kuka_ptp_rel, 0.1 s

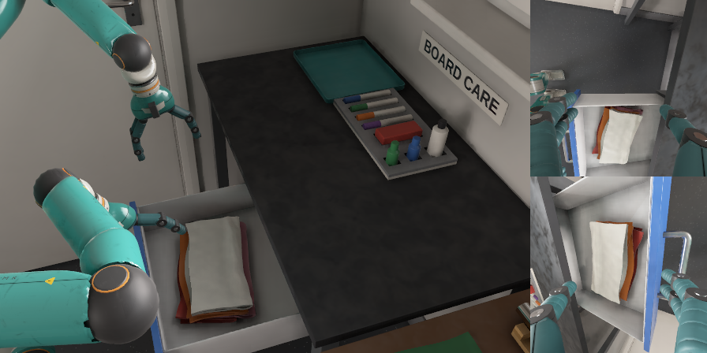R joints 116 50 -83 136 58 -92 -67, 442 -51 838, 53 2 -85, -85 -1 -53, 118, tips 0 -68 145, 12 67 147, -12 67 147. L joints 148 73 -119 112 -75 64 61, 521 201 888, 16 0 -99, 99 1 16, 115, tips 0 67 145, 12 -66 147, -12 -66 147. Torso joints 358. Base. Camera 464 -734 1622, 21 70 -68, 95 -30 -1

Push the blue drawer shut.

R: PTP_REL {A1 -0.84, A2 -1.08, A3 -1.26, A4 0.10, A5 -2.57, A6 -0.60, A7 1.14}
R: GRIP(126.1)
R: SET_thumb({thumb_x 0.0, thumb_y -1.0, thumb_z -0.3})
L: PTP_REL {A1 0.15, A2 0.89, A3 -0.09, A4 0.46, A5 -0.16, A6 0.26, A7 -0.34}
L: GRIP(123.6)
L: SET_thumb({thumb_x 0.0, thumb_y 1.0, thumb_z 0.0})
L: SET_index({index_x 0.0, index_y -1.1, index_z 0.0})
L: SET_middle({middle_x 0.0, middle_y -1.3, middle_z 0.0})
